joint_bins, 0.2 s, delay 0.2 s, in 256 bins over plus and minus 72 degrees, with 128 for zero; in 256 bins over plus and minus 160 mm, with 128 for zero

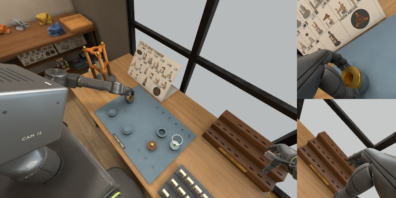R joints 130 80 -117 98 -93 66 -162, 519 -442 335, 0 0 -100, 100 0 0, 81, tips 13 -10 103, 18 89 104, 3 90 105, -11 90 102, -24 88 86. L joints 60 60 -86 104 33 -56 72, 533 285 53, -1 0 -100, -99 -16 1, 47, tips 13 -10 104, 20 -69 105, 5 -70 105, -8 -33 52, -17 -33 46. Torso joints 753. Base. Camera 141 -205 820, 48 39 -78, 66 -75 3

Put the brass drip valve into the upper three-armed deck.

128 128 128 128 128 128 128 255 128 128 128 128 128 128 128 128 128 128 128 128 128 128 128 136 132 130 134 136 120 126 102 128 128 128 128 128 128 128 128 128 128 128 127 128 127 127 128 128 128 128
